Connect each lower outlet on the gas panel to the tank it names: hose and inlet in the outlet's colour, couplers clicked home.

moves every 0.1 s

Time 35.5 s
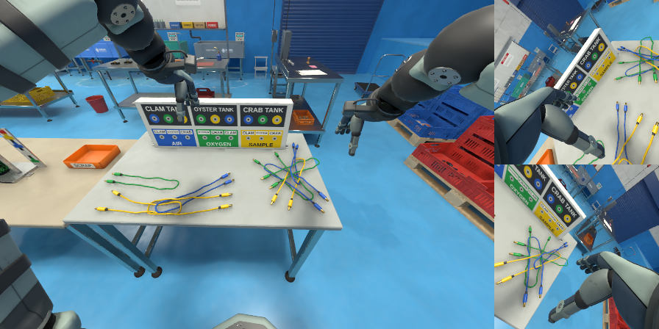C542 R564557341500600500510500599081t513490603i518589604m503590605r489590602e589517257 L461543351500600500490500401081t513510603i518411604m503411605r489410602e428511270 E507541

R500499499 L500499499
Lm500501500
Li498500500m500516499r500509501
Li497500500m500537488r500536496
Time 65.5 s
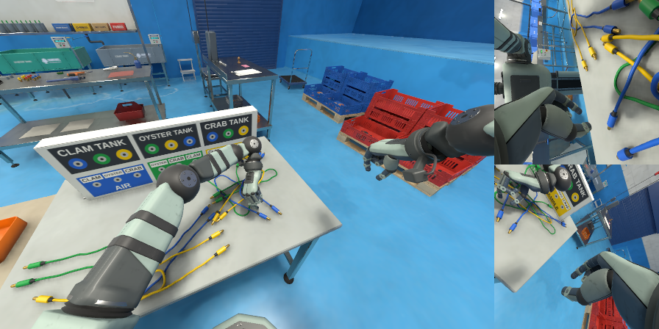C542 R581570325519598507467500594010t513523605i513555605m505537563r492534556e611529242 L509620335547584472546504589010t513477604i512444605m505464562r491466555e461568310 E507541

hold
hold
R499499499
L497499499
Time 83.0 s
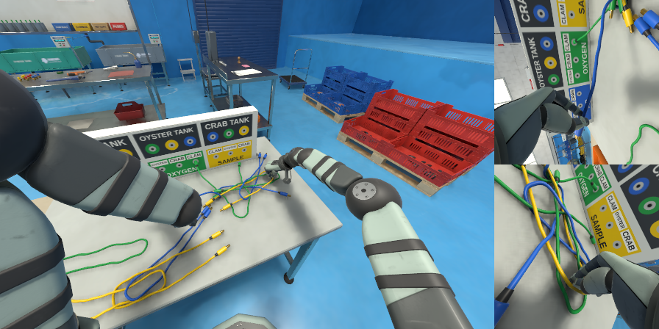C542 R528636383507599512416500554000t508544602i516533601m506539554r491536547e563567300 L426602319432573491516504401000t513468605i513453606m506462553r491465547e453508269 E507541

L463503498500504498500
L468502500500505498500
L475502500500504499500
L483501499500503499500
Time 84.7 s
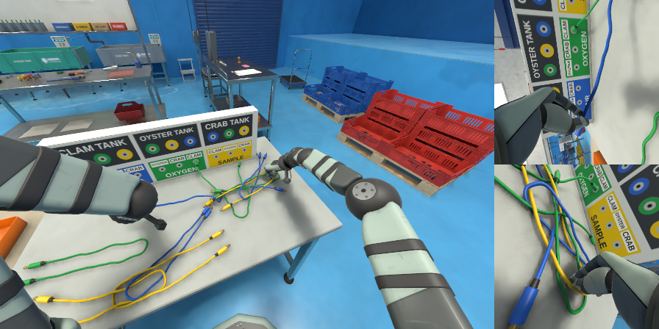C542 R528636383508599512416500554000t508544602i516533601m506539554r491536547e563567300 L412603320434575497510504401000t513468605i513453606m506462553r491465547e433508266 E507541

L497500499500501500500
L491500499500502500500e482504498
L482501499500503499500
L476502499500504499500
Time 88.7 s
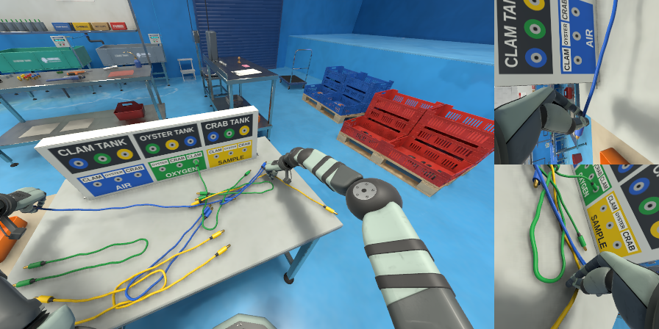C542 R528636383508599512416500554000t508545602i516533601m506539554r491536547e564567300 L330612322444582510487504401000t513468605i513453606m506462553r491465547e399530269 E507541

hold
hold
hold
R501497499
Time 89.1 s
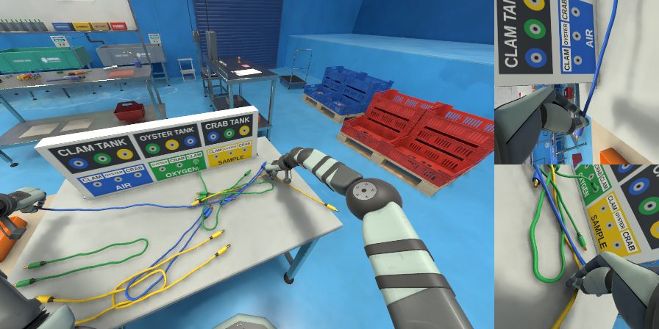C542 R528636383508599512416500554000t508545602i516533601m506539554r491536547e564567300 L330612322444582510487504401000t513468605i513453606m506462553r491465547e399530269 E507541

R501493499500501500500
R501487498501504499500
R502482497502508499500t507515493i502489494
R504479495503512498500t506507497i501496498m500499500r500500501
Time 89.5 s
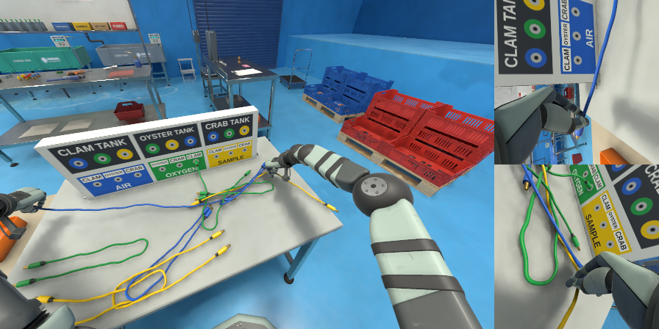C542 R528630382510599513420500560000t508545601i516534602m506539554r491536547e565562299 L330612322444582510487504401000t513468605i513453606m506462553r491465547e400530269 E507541

R508478493503516498500t505491502i498511503m500498504r500499504
R512481490504519497500t505480503i497520504m500498507
R518485487504522496500t506477503i497521504r500499505e514480491
R522491483504523495500t507474504r500499505e514484491
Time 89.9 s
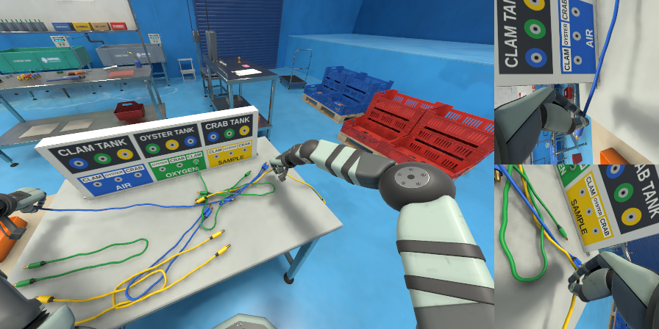C542 R534623378519597514441499581001t511529603i514549605m506537561r492534553e571552295 L330612322444582510487504401000t513468605i513453606m506462553r491465547e400530270 E507541

R524495481503523495500t507480502i498513502m500500502
R525497479503523495500t501495501
R526497479503523495500t499502500
R526498480502523494500t499505500
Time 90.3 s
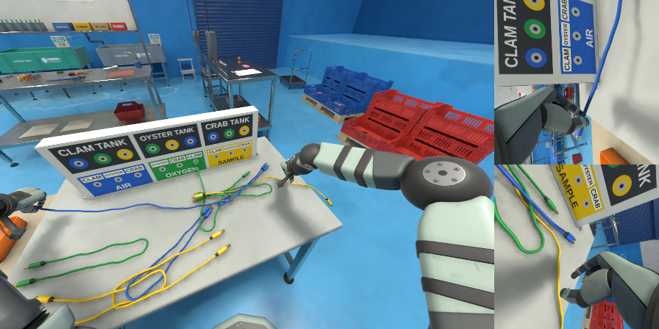C542 R545622370530595511471498596013t513520604i513556605m506537562r492534555e575546292 L330612322444582510487504401000t513468605i513453606m506462553r491465547e399530270 E507541

R527498480501524494500
R526498480501524494500
R526497481501523494500
R526497481500523494500
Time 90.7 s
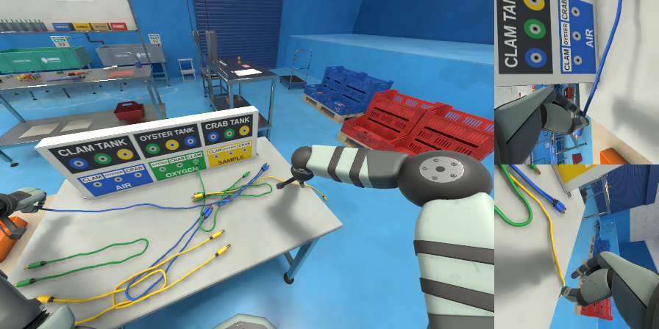C542 R557621362540592500505497600011t513523604i513556605m506537562r492534555e572543291 L330613322444582510487504401000t513468605i513453606m506462553r491465547e399530270 E507541

R526498480499523494500t499500500
R527498480498523493500e478497503
R527498480498523493500e473495502
R526498482498523494500e472496502
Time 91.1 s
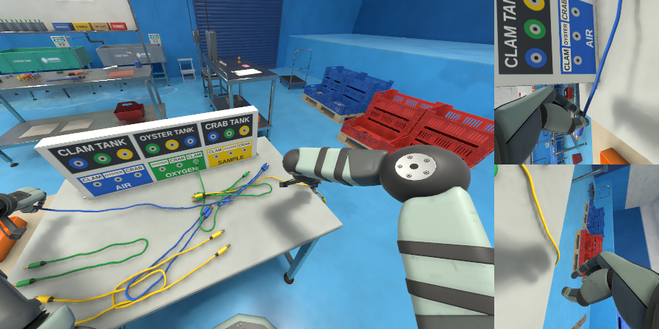C542 R568620353546588484538498593011t512523604i513556605m506537562r492534555e564541292 L330612322444582510487504401000t513468605i513453606m506462553r491465547e399530270 E507541

R525500483498523495500e474501504
R522503485498520495500e477506505
R518507487498517496500e481512507
R513509491498513497500e484514507
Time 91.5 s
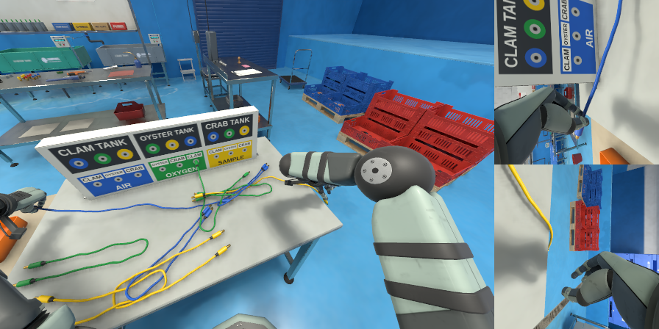C542 R576622347544584469562497578011t512523604i513556605m506537562r492534555e555542293 L330613322444582510487504401000t513468605i513453606m506462553r491465547e399530270 E507541

R508510495499509498500e485513506
R504508497499505499500
R501506498
R501503498
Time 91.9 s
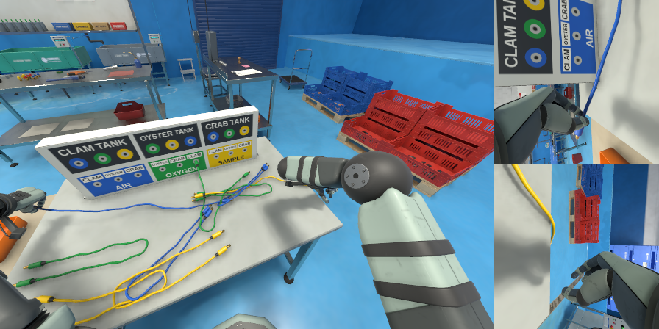C542 R578625346543583464567497574011t512523604i513556605m506537562r492534555e551546295 L330612322444582510487504401000t513468605i513453606m506462553r491465547e400530270 E507541

hold
hold
hold
hold
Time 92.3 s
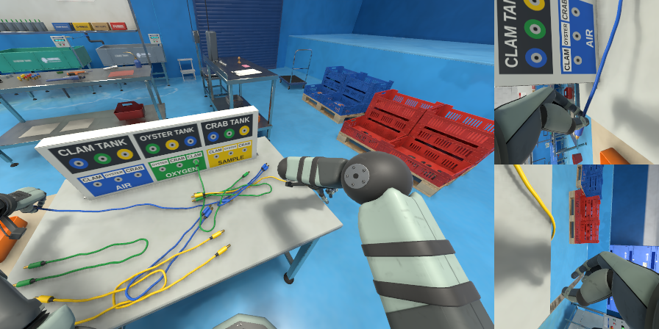C542 R578625346543583465567497574011t512523604i513556605m506537562r492534555e551546295 L330612322444582510487504401000t513468605i513453606m506462553r491465547e400530270 E507541

hold
R501500500
hold
hold
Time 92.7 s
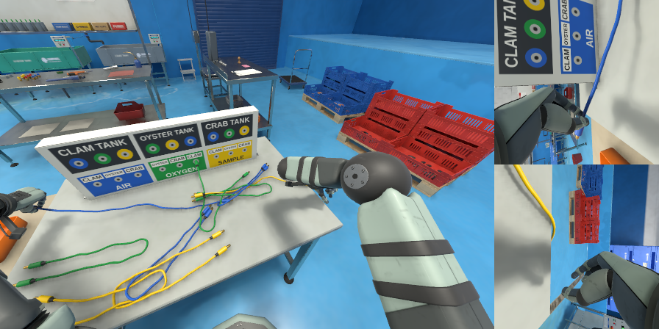C542 R578625347543583465567497574011t512523604i513556605m506537562r492534555e551547295 L330612322444582510487504401000t513468605i513453606m506462553r491465547e399530270 E507541

hold
hold
hold
hold
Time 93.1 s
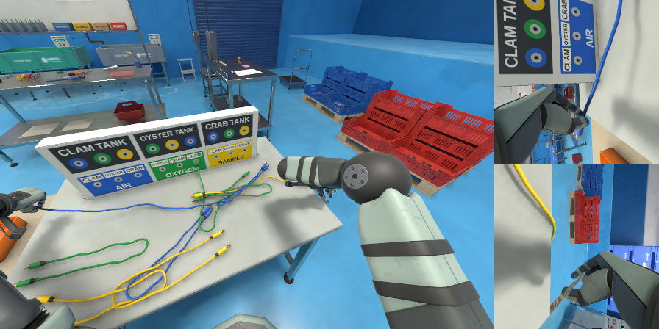C542 R578625347543583465567497574011t512523604i513556605m506537562r492534555e551547295 L330612322444582510487504401000t513468605i513453606m506462553r491465547e399530270 E507541

hold
hold
R498500502500498500500t500498500i500502500e493501500
R495500506501495500500e490499499
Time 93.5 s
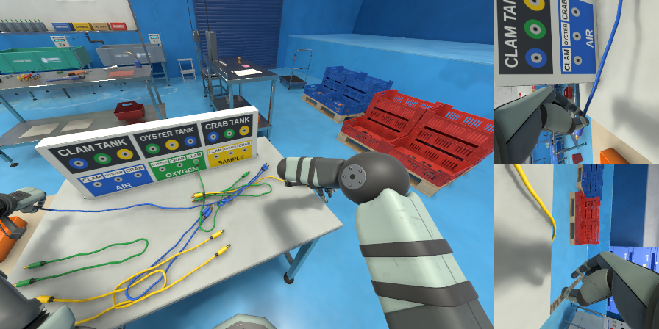C542 R577625348544583466565497576012t512522604i513556605m506537562r492534555e550546295 L330612322444582510487504401000t513468605i513453606m506462553r491465547e399530270 E507541

R489501513501490501500
R485502519501486502500
R480503524501482502500
R478504528501479502500
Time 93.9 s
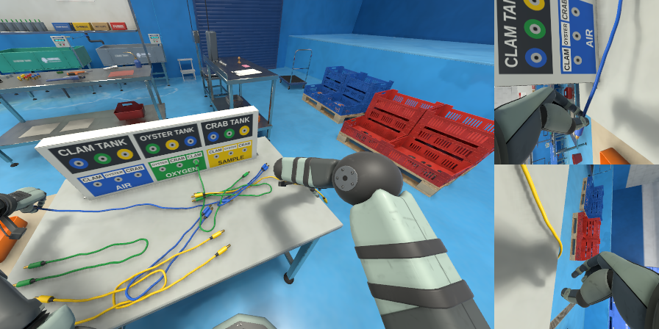C542 R570626357549584477547497588014t512521604i513557605m506537562r492534555e548546295 L330612322444582510487504401000t513468605i513453606m506462553r491465547e399530270 E507541

R476504530501477502500
R476504530501477503500
R479503526502480503500
R484503521502483502500
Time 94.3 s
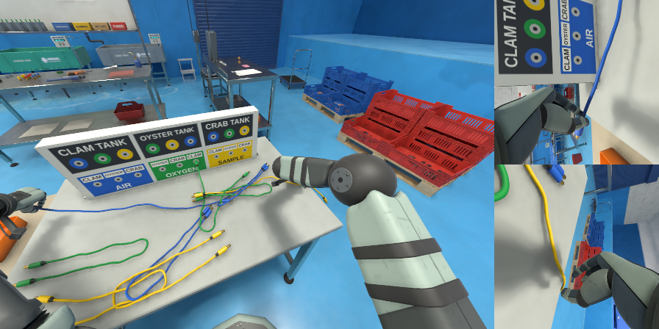C542 R560628370551586494518497598014t512521604i513557605m506537562r492534555e546547295 L330612322444582510487504401000t513468605i513453606m506462553r491465547e400530270 E507541

R489502515501488501500
R493501509500492501500
R496500504
hold
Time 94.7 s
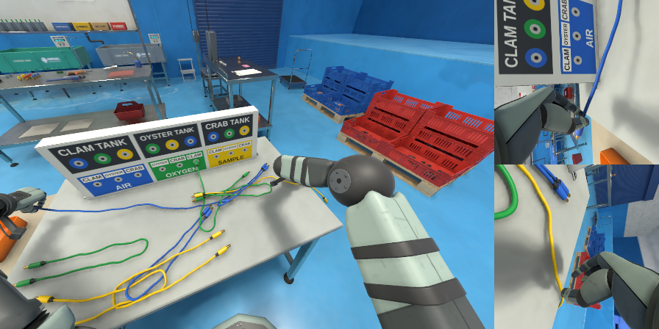C542 R557629374551586499508497600014t512521604i513557605m506537562r492534555e547548295 L330612322444582510487504401000t513468605i513453606m506462553r491465547e400530270 E507541

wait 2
R502501498t500503500i500497500
R502503498t501506499i501495499
R501507499t500501500i500499500
R501509499t500502500i500498500
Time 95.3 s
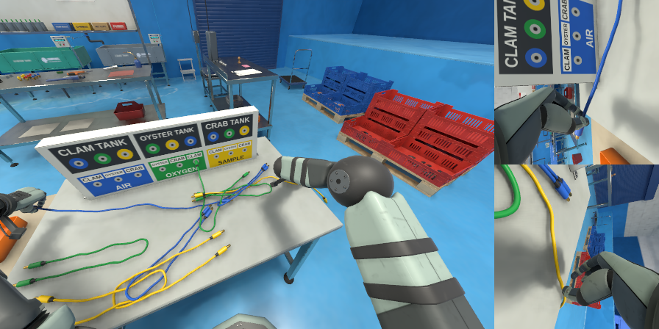C542 R557630374550586499508497600009t513524604i513554605m506537562r492534555e547549296 L330612322444582510487504401000t513468605i513453606m506462553r491465547e400530270 E507541

R501510499t501509498i501491498m500500499r500500498
R501510499t500501500i500499500m500500501r500499500
R501507499t500498501i500502501r500500501
R501505498i499505501r500500501
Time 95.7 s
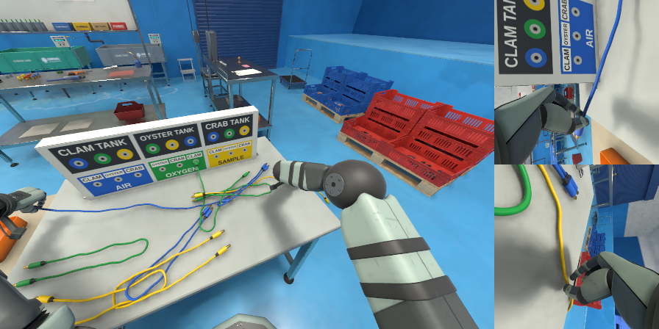C542 R557635374550586499508497600005t513527604i513552605m506537562r492533555e546552297 L330612322444582510487504401000t513468605i513453606m506462553r491465547e400530270 E507541

hold
Rt500499500
hold
R501499499t500505500i500497501
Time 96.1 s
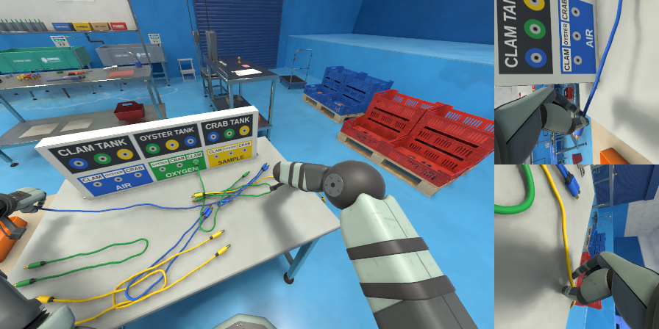C542 R557635374550586499508497600009t513524605i513554605m506537563r492534556e546553297 L330612322444582510487504401000t513468605i513453606m506462553r491465547e400530270 E507541

Ri500496500
Rt500505500i501495500
Rt500505500i501494500
R501499499t500505500
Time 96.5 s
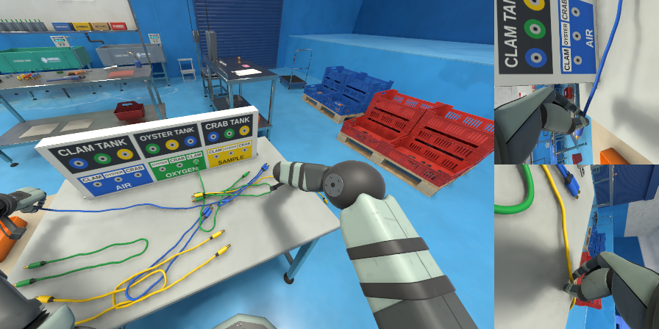C542 R557635374550586499508497600001t513530605i513549606m506537563r492534556e546553297 L330612322444582510487504401000t513468605i513453606m506462553r491465547e400530270 E507541

Rt500505500i501494500
Rt500505500i501494499
Rt500506500i501493499
Rt500508499i501493498
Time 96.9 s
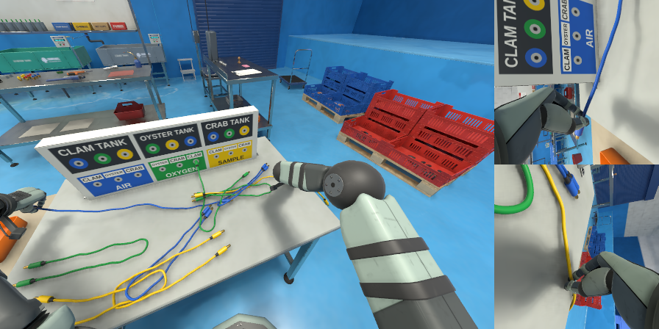C542 R557635374550586499508497600000t513533606i514546606m506537563r492534556e546553297 L330612322444582510487504401000t513468605i513453606m506462553r491465547e400530270 E507541

Rt500506498i500495498
Rt501514495i502486495m500500498r500500499
Rt502524491i504477490m500500497r500500497
Rt503530488i505474487
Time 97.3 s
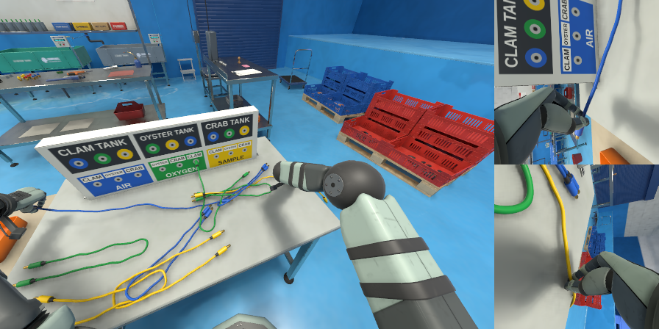C542 R557635374550586499508497600000t513534606i514543606m506537561r492534554e546553297 L330612322444582510487504401000t513468605i513453606m506462553r491465547e400530270 E507541

Rm500500497
Rm500500497r500500498
Rr500500498
Rm500500497r500500498
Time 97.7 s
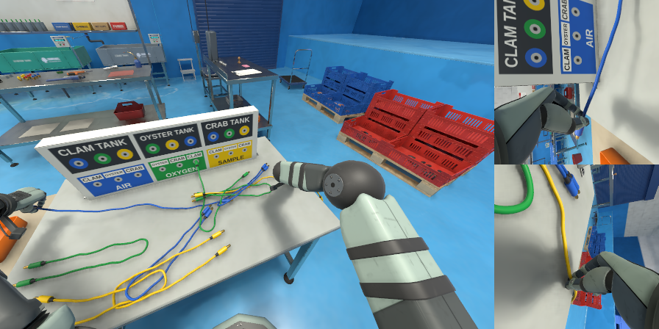C542 R557635374550586499508497600000t512535606i514545606m506537558r492534552e546553297 L330612322444582510487504401000t513468605i513453606m506462553r491465547e400530270 E507541

Rr500500498
Rm500500497r500500498
Rr500501498
Rm500500498r500501498
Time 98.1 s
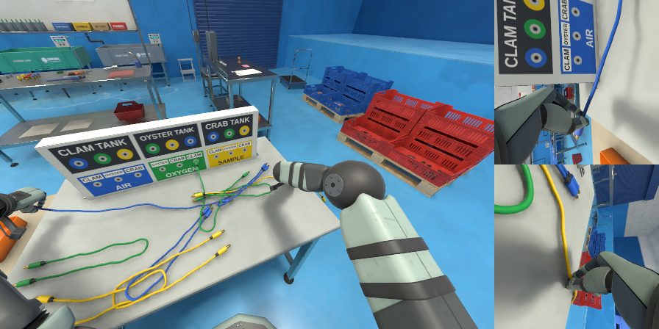C542 R557635374550586499508497600000t512535606i514545606m506537555r492534549e546553297 L330612322444582510487504401000t513468605i513453606m506462553r491465547e400530270 E507541

R502498499m500501498
R504497499r500501499
R508494498500499500500r500501499
R512491498500498500500r500501499
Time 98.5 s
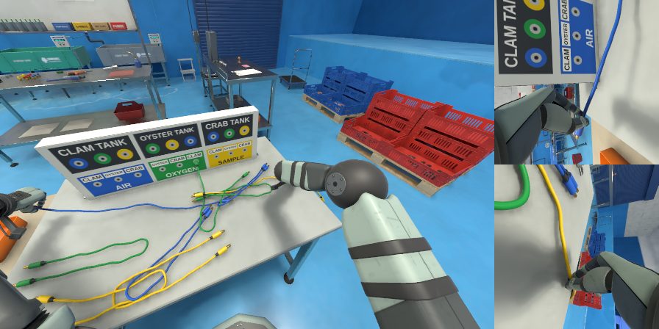C542 R559634374550586499508497600000t512535606i514545606m506538553r492535547e548551296 L330612322444582510487504401000t513468605i513453606m506462553r491465547e400530269 E507541

R517490498501497500500
R524488499501497500500
R529489499500496499500
R533490500500496499500
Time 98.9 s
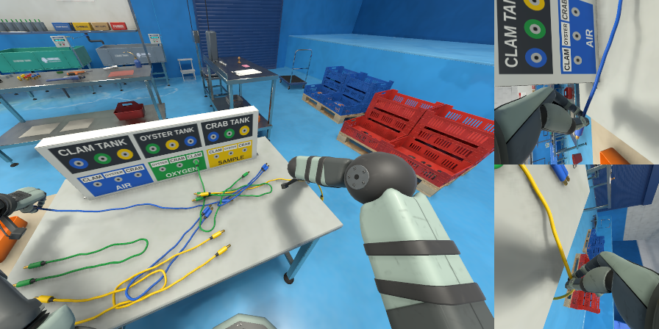C542 R568630374551586502503496600000t512535606i514545606m506538553r492536547e554546295 L330612322444582510487504401000t513468605i513453606m506462553r491465547e400530270 E507541

R536491500500496499500
R538490500500497498500
R528493500500498498500
R513496499
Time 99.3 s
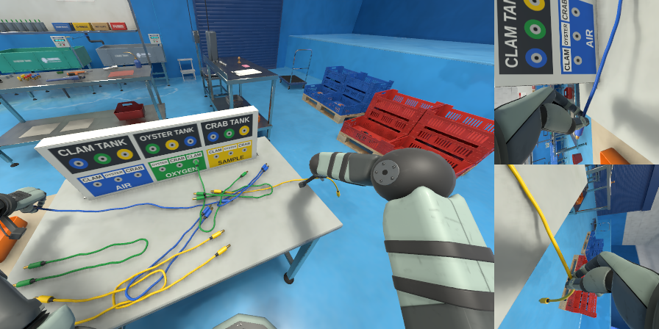C542 R581627375553585504498497600000t512535606i514545606m506538553r492536547e562543293 L330612322444582510487504401000t513468605i513453606m506462553r491465547e399530270 E507541

hold
hold
R500500499
R501500499
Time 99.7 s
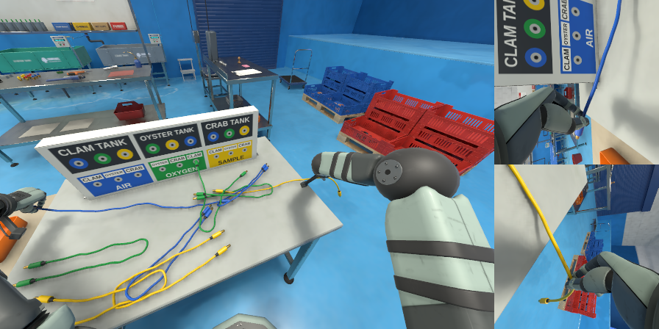C542 R582626375553585504498497600000t512535606i514545606m506538553r492536547e563543293 L330613322444583510487504401000t513468605i513453606m506462553r491465547e399530270 E507541

R512497499500499500500
R526494500500497499500
R536491500501496498500
R538491500501496498500
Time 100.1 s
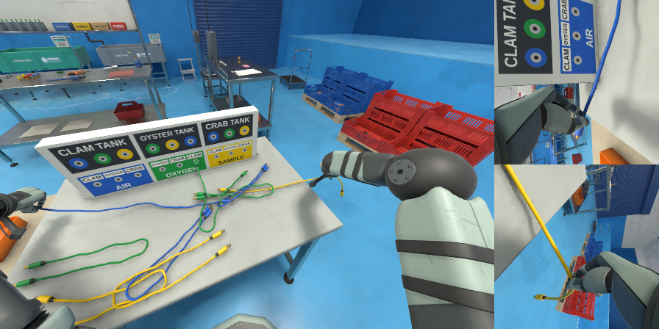C542 R591624375554584506495496600000t512535606i514545606m506538553r492536547e568542292 L330612322444582510487504401000t513468605i513453606m506462553r491465547e400530270 E507541

R537491500500496499500e523502495
R537491501500496499500e523503495
R535492500500497498500e518503496
R530493500501497498500
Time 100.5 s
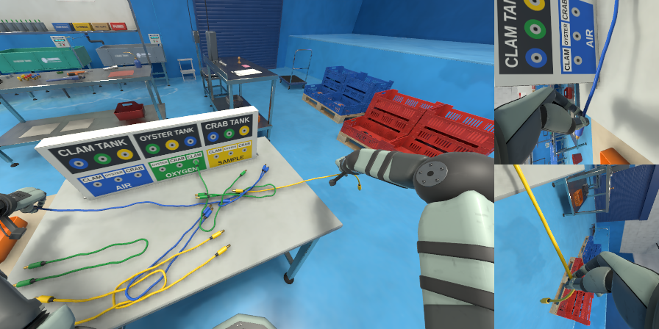C542 R606621376556583509489497599000t512535606i514545606m506538553r492536547e577542289 L330612322444582510487504401000t513468605i513453606m506462553r491465547e399530270 E507541

R523495499
R515496499500499499500
R508497499500499500500
hold
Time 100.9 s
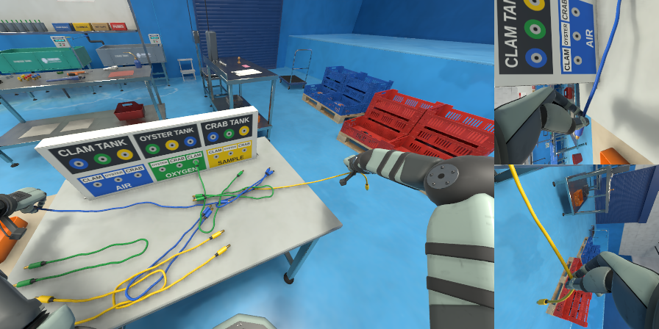C542 R613620377556582510487497599000t512535606i514545606m506538553r492536547e581543288 L329613322444582510487504401000t513468605i513453606m506462553r491465547e399530270 E507541

hold
hold
hold
hold
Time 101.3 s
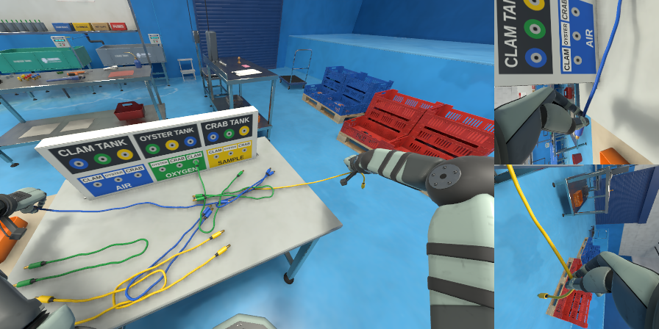C542 R613620377556582511487496599000t512535606i514545606m506538553r492536547e581543288 L329613322444582510487504401000t513468605i513453606m506462553r491465547e399530270 E507541

hold
hold
hold
hold
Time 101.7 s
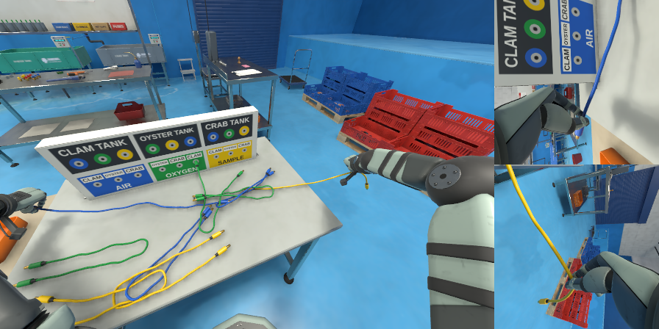C542 R613620377556582511487496599000t512535606i514545606m506538553r492536547e581543288 L330613322444582510487504401000t513468605i513453606m506462553r491465547e399530270 E507541

hold
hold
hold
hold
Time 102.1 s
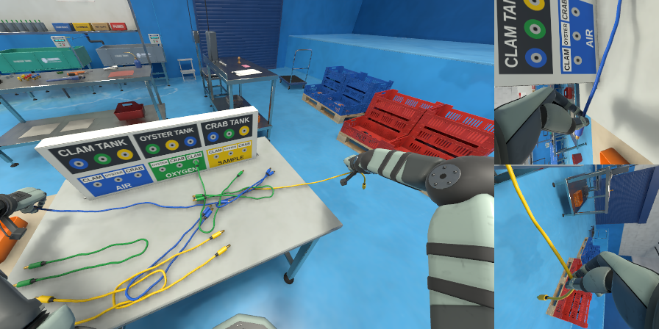C542 R613620377556582511487496599000t512535606i514545606m506538553r492536547e581543288 L330613322444582510487504401000t513468605i513453606m506462553r491465547e399530270 E507541

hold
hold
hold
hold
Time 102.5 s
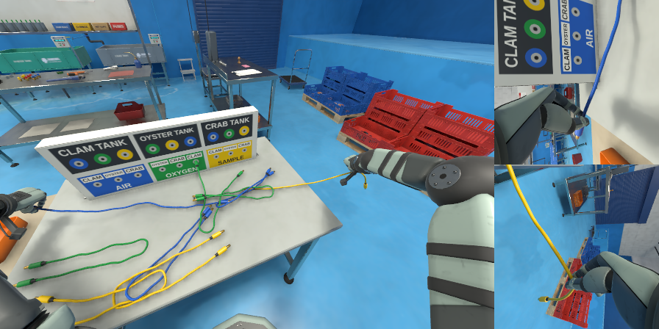C542 R613620377556582511487496599000t512535606i514545606m506538553r492536547e581543288 L329613322444582510487504401000t513468605i513453606m506462553r491465547e399530270 E507541

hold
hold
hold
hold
